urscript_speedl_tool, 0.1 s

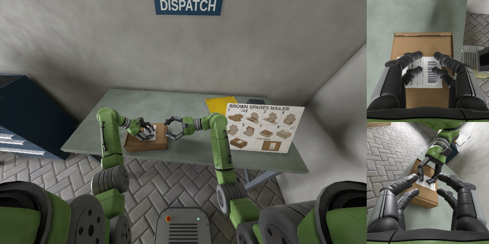R -80 522 392, -93 35 10, -14 -60 79, 39, tips 18 -28 147, 18 28 147, -18 28 146, -18 -28 147. L -202 624 431, 63 76 12, 9 9 -99, 22, tips 18 19 147, 18 -19 147, -18 -20 147, -18 18 145. Base. Head 0 50. Camera 729, 0 77 64, 100 0 0

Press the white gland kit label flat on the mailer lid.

speedl(in_tool([0.000, 0.000, 0.000, 0.00, 0.00, 0.00]), a=5) # right
rq_move(175) # right
set_thumb([0.000, 0.000, 0.000]) # right
set_index([0.000, 0.000, 0.000]) # right
set_middle([0.000, 0.000, 0.000]) # right
set_ring([0.000, 0.000, 0.000]) # right
speedl(in_tool([0.000, 0.000, 0.000, 0.00, 0.00, 0.00]), a=5) # left
rq_move(211) # left
set_thumb([0.000, 0.000, 0.000]) # left
set_index([0.000, 0.000, 0.000]) # left
set_middle([0.000, 0.000, 0.000]) # left
set_ring([0.000, 0.000, 0.000]) # left
set_base([0.000, 0.000, 0.00])
set_head([0.00, 0.00])
